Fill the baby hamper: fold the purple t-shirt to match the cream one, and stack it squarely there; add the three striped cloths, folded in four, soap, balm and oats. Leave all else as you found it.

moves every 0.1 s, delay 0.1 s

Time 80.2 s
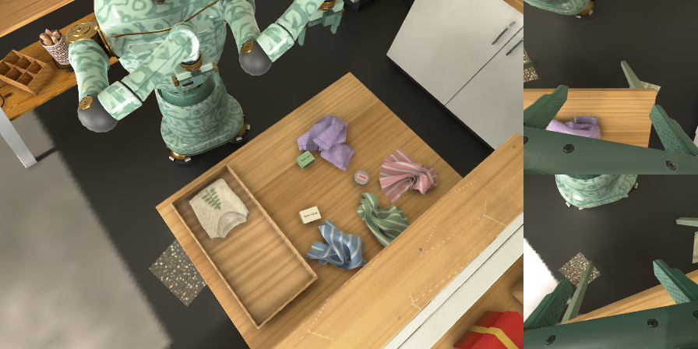C571 R446720398500600501591500542110e395673347 L542706439499600500591501542110e493676394

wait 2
B502501501
B504503502
R500500500 L500500500 B505505503
B507506504
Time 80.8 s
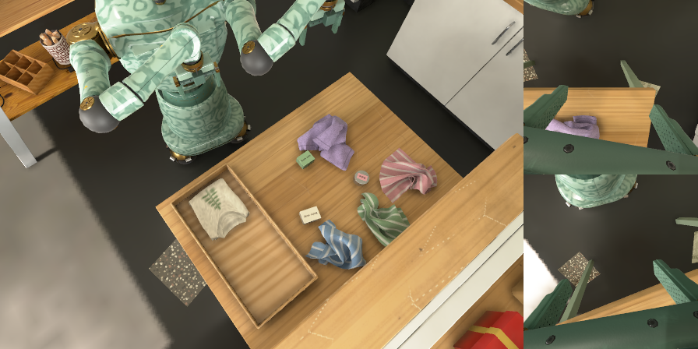C571 R448720397500600501591500542110e396673347 L543706439499600500591501542110e494676393

B509507505
B511508506
B512510507
B514511508
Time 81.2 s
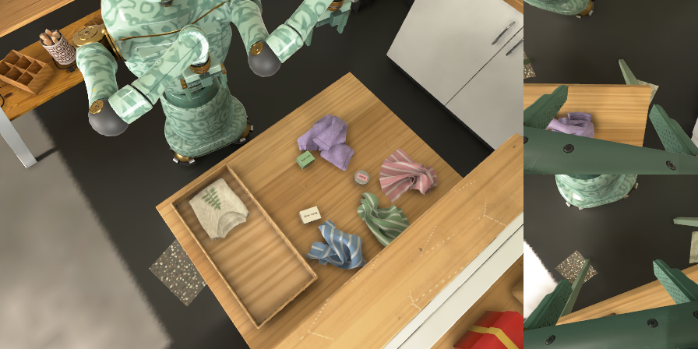C571 R455720395500600501590500544110e404673344 L549706439499600500590501544110e501676392

B515512508
B516514509
B518515510
B519515510
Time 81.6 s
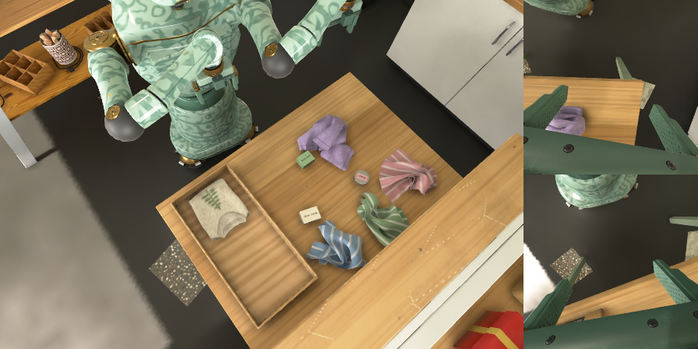C571 R463720393500600501589500546110e412673341 L557706439499600500589501546110e508676392

B520516511
B520517511
B521517512
B522518512
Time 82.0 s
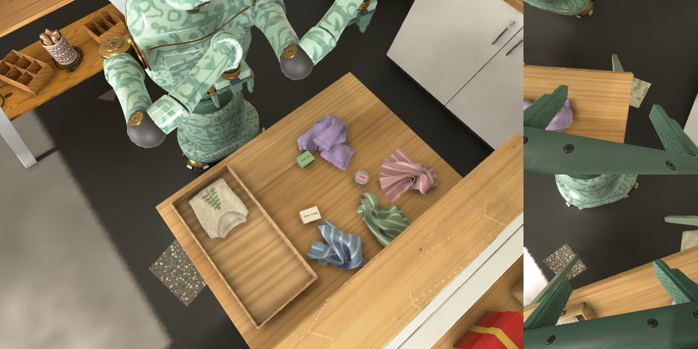C571 R476720391500600501587500549110e426673337 L568707439499600500587501548110e521676390

B522518512
B522518512
B522518513
B522518513
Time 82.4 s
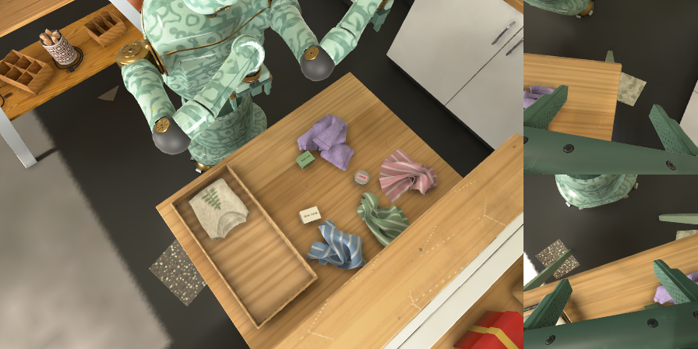C571 R490720388500600501585500552110e442673332 L580706440499600500586501552110e535676389

B522518512
B522518512
B522518512
B521517511
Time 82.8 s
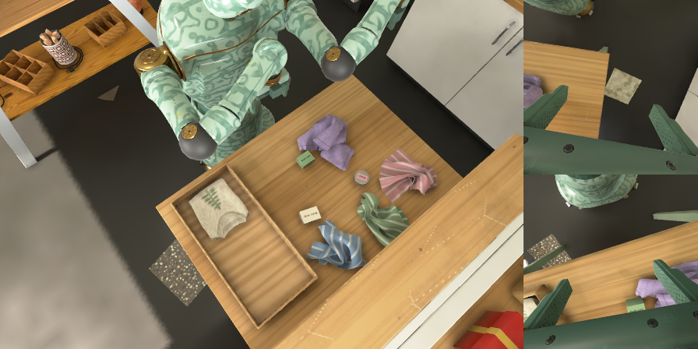C571 R506720386500600501583500556110e463673328 L594706441499600500583501555110e552676389

B520516511
B519515511
B518515510
B516514509
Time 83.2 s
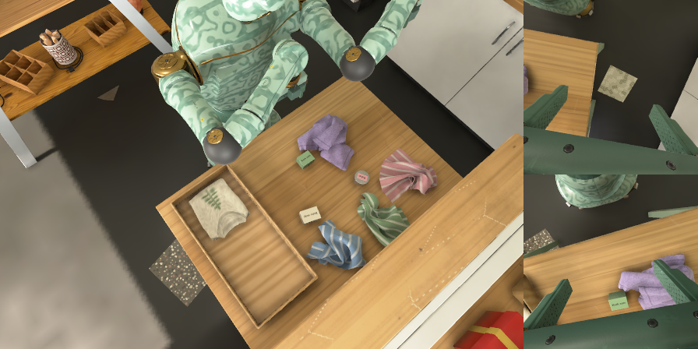C571 R517720384500600501582500558110e474673325 L603706442499600500582501558110e562676389

B515513508
L499499501 B514511508
B513510507
B511509506
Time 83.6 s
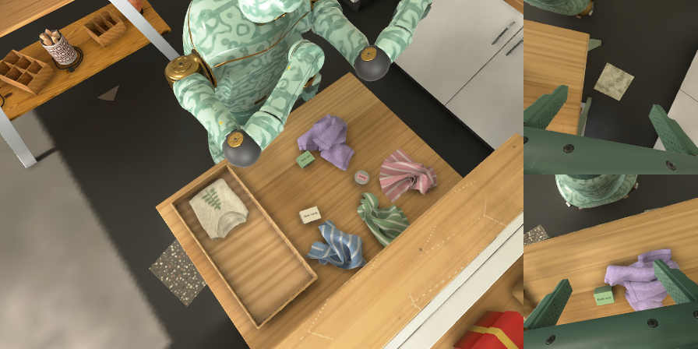C571 R527720384500600501580500560110e485673324 L611707444499600500580501560110e572676389

B509508505
B508506504
B506504503
B504503503
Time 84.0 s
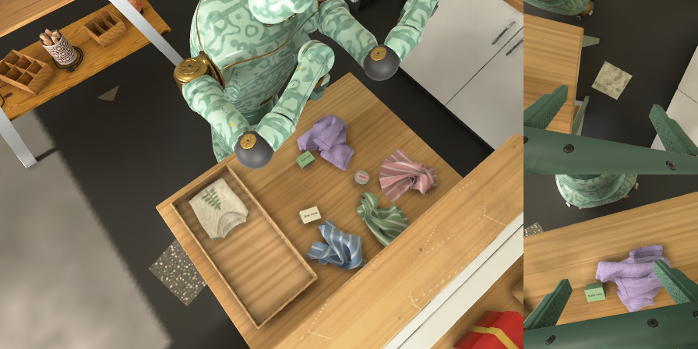C571 R533720383500600501579500561110e493673322 L617707444499600500579501561110e579676389

hold
R500499501
hold
hold
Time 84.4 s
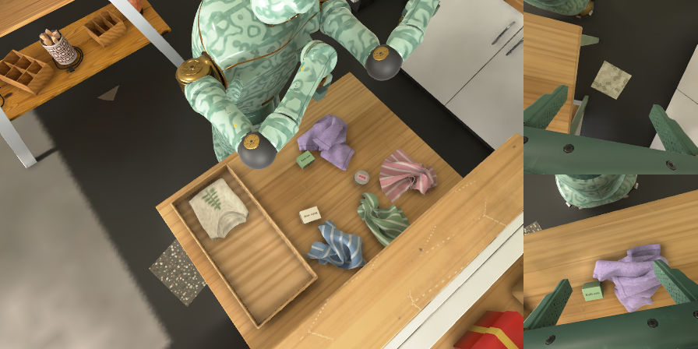C571 R534720383500600501579500561110e495673322 L617706445499600500579501561110e580676390

hold
R500505491500500500493
R500511481500500500486
R501516472
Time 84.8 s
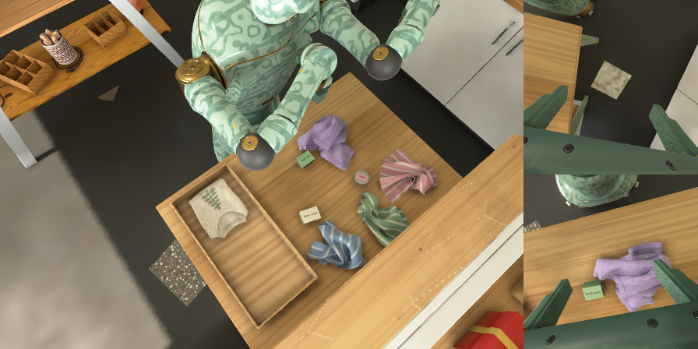C571 R534722379500600501579500561096e492674320 L617706445499600500579501561110e579676390

R502519467500500500494
R501521463
R501522462499500500493
R501521463
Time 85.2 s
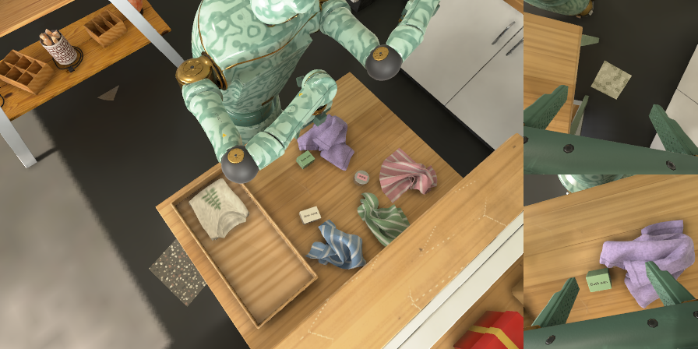C571 R535732364499600501579500561083e482679314 L617706445499600500579501561110e579676390

R502519466499500499493
R501515472
R501511479
R501506488
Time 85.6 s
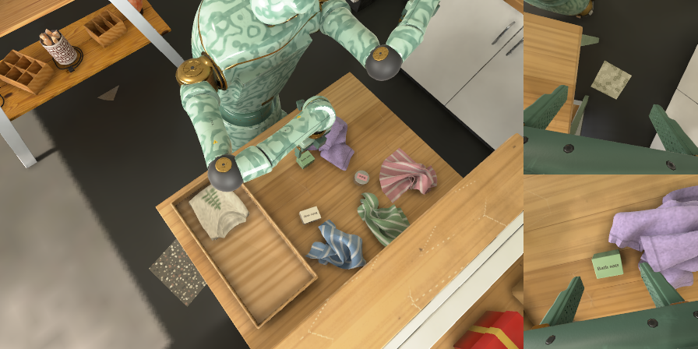C571 R535738352500600500579500562076e476682311 L617706445499600500579501561110e579676390

hold
hold
R499499501
R499501501
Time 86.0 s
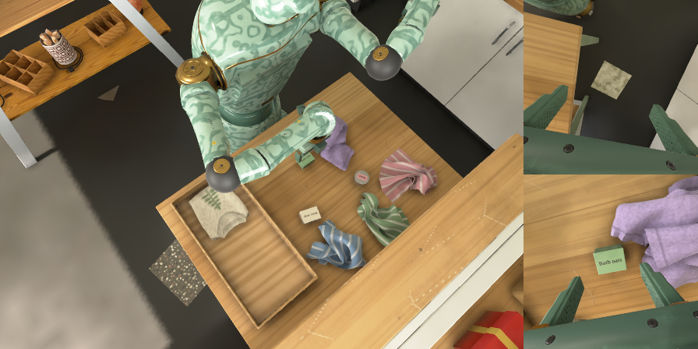C571 R535739350500600500579500561076e474682311 L617706445499600500579501561110e579676390

R499510501500499500500
R499520501500499500497
R499529501e501521499
R499532501
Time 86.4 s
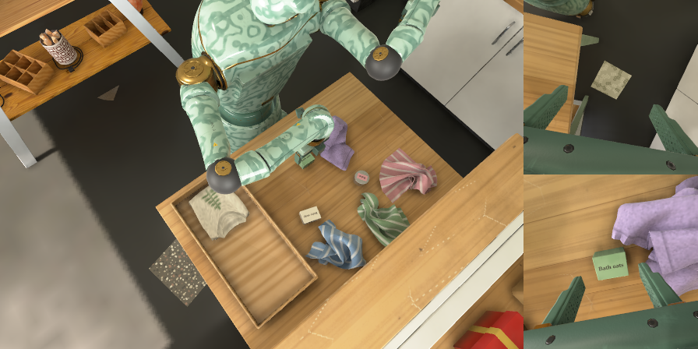C571 R535747350500600500578500562073e475687310 L617706445499600500579501561110e579676390

R498528501500500500500
R498520501
R499510501
hold
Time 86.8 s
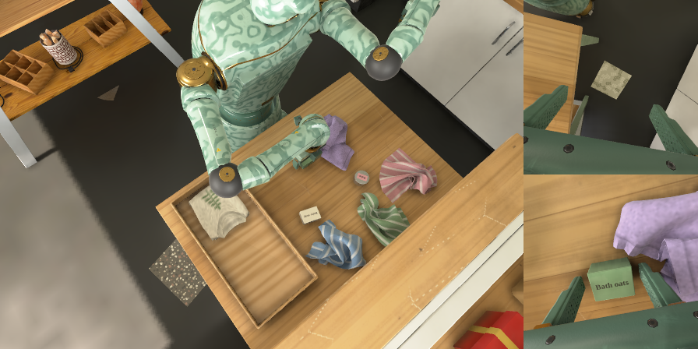C571 R534756350500600500578500562073e475693310 L617706445499600500579501561110e579676390

hold
R500499501500500500490
hold
hold
hold
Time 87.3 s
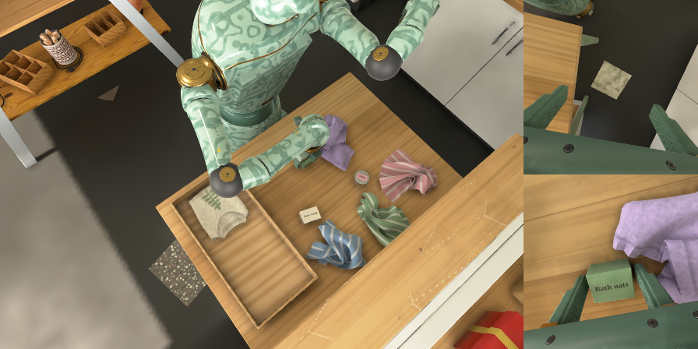C571 R535757351500600500578500562063e475693310 L617706445499600500579501561110e579676390

R499500500500500500490
hold
R500500501500500500491
R500499501
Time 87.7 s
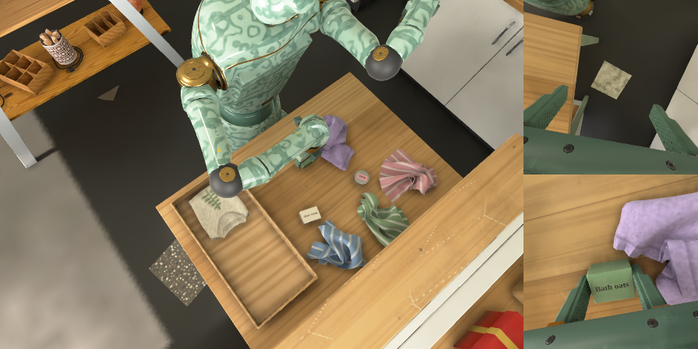C571 R535757350500600500578500562053e475693310 L617706445499600500579501561110e579676390

hold
hold
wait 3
R499481496500504500500
R498465492500509500500
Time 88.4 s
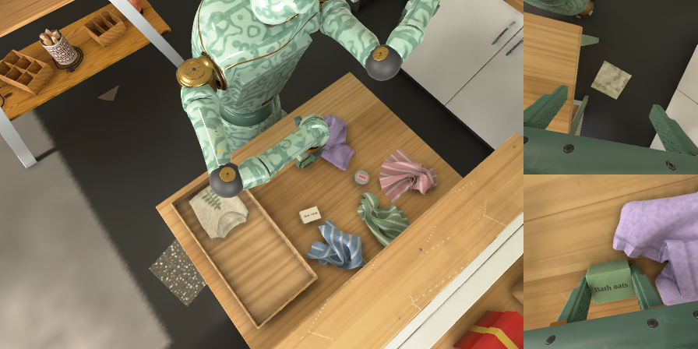C571 R535757351500600500578500562049e475693310 L617706445499600500579501561110e579676390

R496470489500512500500
R495486485500514500500
R493494481500515500500
R491495478499515500500
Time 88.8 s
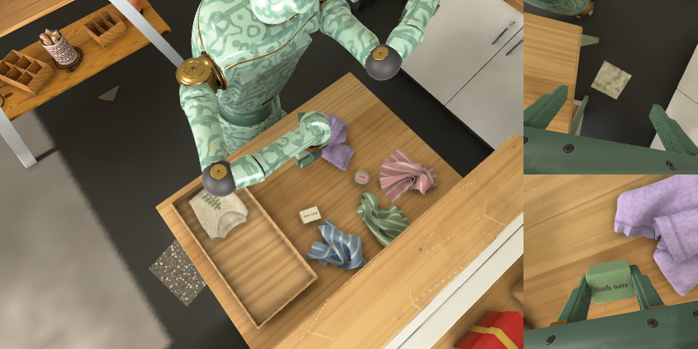C571 R533746345500600500589500546049e469687309 L617707445499600500579501561110e579676390

R490495476499515500500
R489496475500515500500
R488497473500516500500
R488497472500516500500
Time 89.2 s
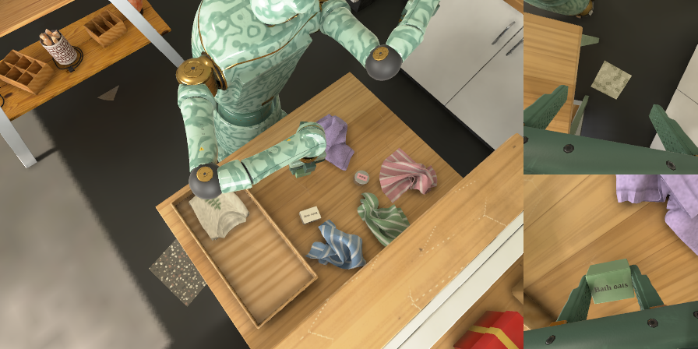C571 R529744336500600500596500527049e462687307 L617706445499600500579501561110e579676390

R488497472500515500500
R489498472499515500500
R490498472499515500500
R491498474500515500500
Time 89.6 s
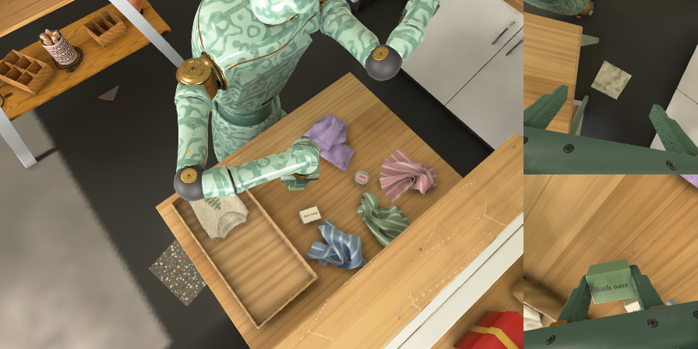C571 R524743323500600500600500504049e453687307 L617706445499600500579501561110e579676390

R493499477500515500500e490505500
R495500479500515500500
R498499480499515500500
R500499481499514500500
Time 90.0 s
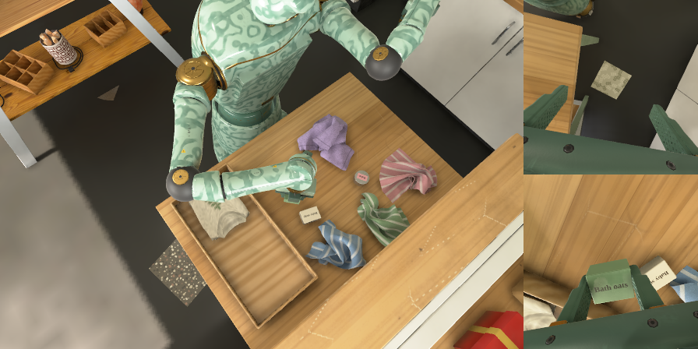C571 R521743313500600500598500482049e449688306 L617706445499600500579501561110e579676390

R501500481500513500500
R501501481500513500500
R501500481500513500500
R502500481499513500500
